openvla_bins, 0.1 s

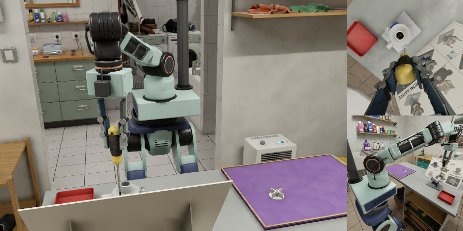R -149 62 876, 2 94 33, 96 7 -27, 31. Base. Camera 636, -2 -94 -34

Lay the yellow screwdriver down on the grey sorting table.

132 119 130 128 138 130 0 128 128 128
